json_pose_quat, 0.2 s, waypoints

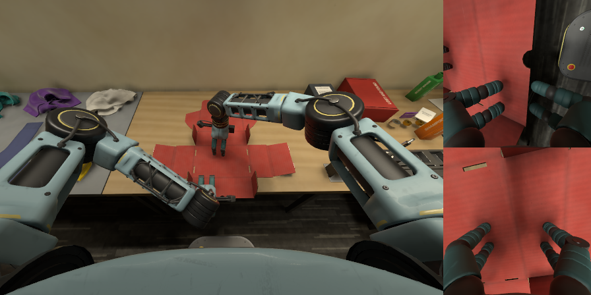R 521 -3 17, 0 0 -100, 98 -18 0, 81, tips 19 -49 131, 19 48 131, -19 48 131, -19 -49 131. L 308 47 -3, 44 1 -90, -90 0 -44, 36, tips 19 26 111, 19 -26 110, -19 -26 110, -19 26 111. Base. Head -1 56. Camera 121 -1 585, 56 -1 -83, -1 -100 0
{"right": {"position": [0.521, -0.003, 0.017], "rotation": [0.000, 0.767, 0.642, 0.001], "gripper": 0.081, "thumb": [0.019, -0.049, 0.131], "index": [0.019, 0.048, 0.131], "middle": [-0.019, 0.048, 0.131], "ring": [-0.019, -0.049, 0.131]}, "left": {"position": [0.308, 0.047, -0.003], "rotation": [0.160, -0.691, 0.687, -0.157], "gripper": 0.036, "thumb": [0.019, 0.026, 0.111], "index": [0.019, -0.026, 0.110], "middle": [-0.019, -0.026, 0.110], "ring": [-0.019, 0.026, 0.111]}, "base": [0.000, 0.000, 0.000], "head": [-0.014, 0.980]}

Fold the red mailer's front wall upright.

{"right": {"position": [0.521, -0.003, 0.006], "rotation": [-0.001, 0.766, 0.643, 0.001], "thumb": [0.019, -0.048, 0.132], "index": [0.019, 0.049, 0.132]}, "left": {"position": [0.324, 0.047, -0.010], "rotation": [0.168, -0.686, 0.687, -0.172], "thumb": [0.019, 0.027, 0.110]}}
